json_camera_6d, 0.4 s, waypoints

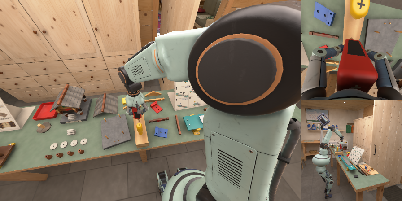R -77 65 593, 1 68 74, -98 -13 13, 29, tips 0 -27 145, 10 23 142, -14 8 143. Base. Head -9 52. Camera 678, 0 -62 -78
{"arm": {"position": [-0.077, 0.065, 0.593], "rotation": [-0.187, 0.726, -0.662, -0.982, -0.132, 0.134], "gripper": 0.029, "thumb": [0.000, -0.027, 0.145], "index": [0.010, 0.023, 0.142], "middle": [-0.014, 0.008, 0.143]}, "base": [0.000, 0.000, 0.000], "head": [-0.150, 0.901]}

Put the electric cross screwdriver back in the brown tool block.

{"arm": {"position": [-0.077, 0.080, 0.612], "rotation": [-0.188, 0.726, -0.662, -0.982, -0.133, 0.133], "gripper": 0.031, "thumb": [-0.001, 0.013, 0.116], "index": [-0.018, -0.023, 0.100], "middle": [0.027, -0.003, 0.106]}, "base": [0.000, 0.000, 0.000], "head": [-0.149, 0.901]}
